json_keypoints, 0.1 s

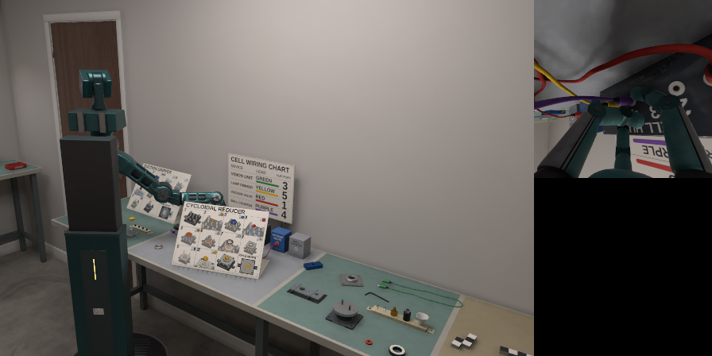R 169 -648 910, 22 -70 -68, 84 -21 49, 26, tips 0 22 125, 19 11 154, -17 10 154. Base. Camera -1875 -692 1805, 96 -3 -28, -2 -100 3
{"arm": {"points": [142.2, -563.6, 991.0, 149.3, -642.8, 898.2, 188.0, -652.6, 920.9], "thumb": [0.0, 22.1, 124.6], "index": [19.1, 11.0, 154.3], "middle": [-17.0, 9.8, 153.7]}, "base": [0.0, 0.0, 0.000]}

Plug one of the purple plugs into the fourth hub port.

{"arm": {"points": [142.1, -563.5, 991.0, 147.6, -642.3, 897.2, 189.4, -652.9, 921.8], "thumb": [0.0, 21.6, 124.5], "index": [20.1, 12.0, 154.3], "middle": [-18.0, 10.8, 153.7]}, "base": [0.1, 0.0, 0.000]}
